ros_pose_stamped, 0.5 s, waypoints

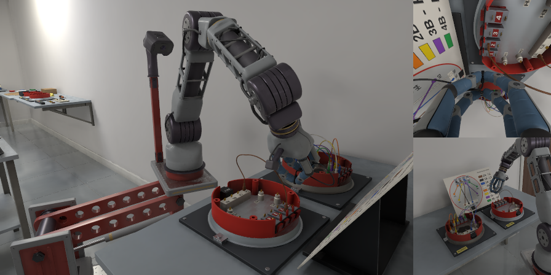R 443 -550 151, 49 24 -84, -46 89 -2, 0, tips 18 -6 147, 18 9 146, -18 7 147, -18 -8 147. Base. Camera 23 -1037 414, 34 90 -27, 93 -36 -2
pose: {position: {x: 0.4427, y: -0.5496, z: 0.1506}, orientation: {x: -0.231, y: 0.930, z: 0.060, w: 0.280}}
gripper: {position: 0.0000}
thumb: {thumb_x: 0.0185, thumb_y: -0.0058, thumb_z: 0.1469}
index: {index_x: 0.0184, index_y: 0.0091, index_z: 0.1458}
middle: {middle_x: -0.0184, middle_y: 0.0068, middle_z: 0.1469}
ring: {ring_x: -0.0184, ring_y: -0.0082, ring_z: 0.1469}
base: {forward: 0.0000, left: 0.0000, turn_left: 0.000}

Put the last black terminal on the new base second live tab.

pose: {position: {x: 0.4415, y: -0.5506, z: 0.1040}, orientation: {x: -0.208, y: 0.936, z: 0.066, w: 0.275}}
thumb: {thumb_x: 0.0185, thumb_y: 0.0181, thumb_z: 0.1329}
index: {index_x: 0.0184, index_y: -0.0218, index_z: 0.1269}
middle: {middle_x: -0.0184, middle_y: -0.0271, middle_z: 0.1249}
ring: {ring_x: -0.0184, ring_y: 0.0247, ring_z: 0.1260}
